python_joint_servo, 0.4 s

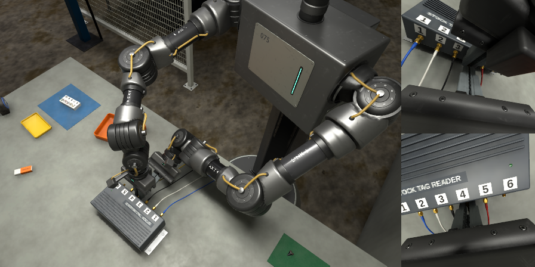R joints 79 6 -93 66 -73 -15 -48, 614 -51 898, 18 7 -98, 27 -96 -2, 8. L joints 59 -2 -101 82 -9 -92 -49, 585 -57 898, 87 12 -48, 27 -93 26, 2. Torso joints 806. Base. Camera 668 384 1786, -34 -48 -81, -82 58 0
right.servo_j([1.374, 0.101, -1.621, 1.145, -1.266, -0.264, -0.842])
right.gripper.move(0.008)
left.servo_j([1.027, -0.043, -1.769, 1.431, -0.154, -1.598, -0.852])
left.gripper.move(0.002)
torso.move(0.806)
base.move(0.000, 0.000, 0.000)

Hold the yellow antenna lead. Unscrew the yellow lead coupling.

right.servo_j([1.474, -0.169, -1.953, 0.985, -1.360, -0.243, -0.685])
right.gripper.move(0.000)
left.servo_j([1.025, -0.044, -1.766, 1.429, -0.156, -1.597, -0.854])
left.gripper.move(0.000)
